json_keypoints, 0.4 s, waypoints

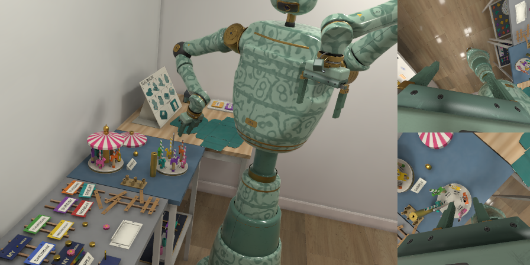R 166 -364 175, 1 -37 -93, -100 -1 0, 42. L 300 350 593, 0 0 -100, 0 -100 0, 110. Base. Camera 1250 880 948, -62 -66 -42, -76 65 11
{"right": {"points": [164.7, -319.8, 286.6, 196.8, -363.6, 175.2, 135.0, -364.5, 174.9]}, "left": {"points": [299.6, 350.2, 712.5, 299.7, 285.3, 592.5, 299.6, 415.3, 592.6]}, "base": [0.0, 0.0, 0.000]}

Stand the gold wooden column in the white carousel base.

{"right": {"points": [215.0, -318.0, 325.2, 239.8, -364.4, 212.8, 177.5, -353.9, 212.5]}, "left": {"points": [299.7, 350.1, 712.6, 299.8, 285.2, 592.5, 299.7, 415.2, 592.6]}, "base": [0.1, 0.1, 0.000]}
